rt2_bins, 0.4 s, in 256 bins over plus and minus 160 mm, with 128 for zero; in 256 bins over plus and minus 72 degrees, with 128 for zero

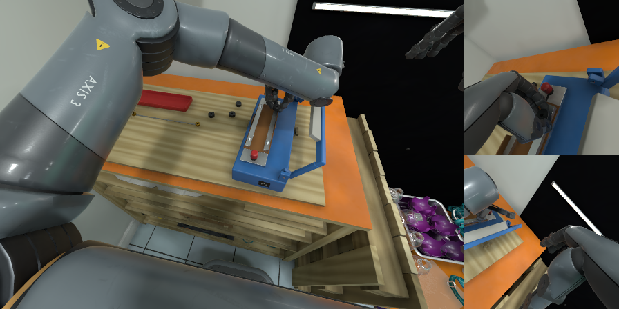R 522 -303 320, 0 0 -100, 97 26 0, 96, tips 17 -13 122, 29 106 123, 6 107 125, -18 107 121. L 632 -40 109, 1 0 -100, -70 -71 0, 14, tips 16 -31 123, 25 -61 125, 6 -61 124, -14 -42 56. Base. Camera 123 14 482, 59 12 -80, 19 -98 0

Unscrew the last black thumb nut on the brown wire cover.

0 128 128 128 128 128 128 0 128 128 128 128 128 128 128 128 128 128 128 128 127 128 128 128 128 169 255 128 128 128 128 128 128 128 128 128 128 128 128 128 128 128
